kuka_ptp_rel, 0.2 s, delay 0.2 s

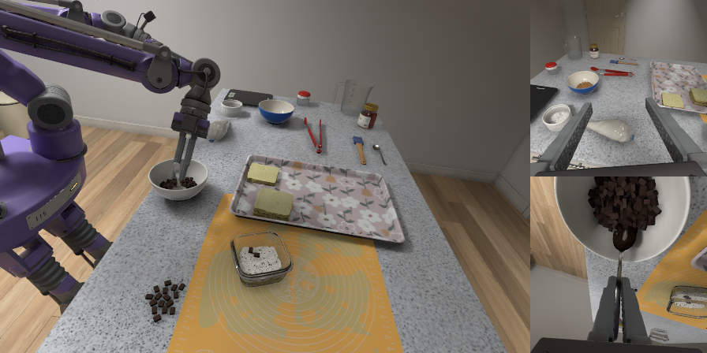R joints -24 23 99 -34 103 103, 461 -97 114, -9 -59 -80, 98 9 -19, 7. L joints 37 -41 91 61 33 124, 355 322 245, 92 13 -38, 19 -97 12, 80. Torso joints 292. Camera 681 -647 523, -3 82 -57, 99 11 10

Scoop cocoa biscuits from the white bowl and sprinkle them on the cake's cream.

R: PTP_REL {A1 2.82, A2 0.01, A3 -0.48, A4 7.18, A5 -1.20, A6 -3.59}
R: GRIP(0.3)
L: PTP_REL {A1 -0.14, A2 -0.07, A3 -0.07, A4 -0.11, A5 -0.13, A6 0.10}
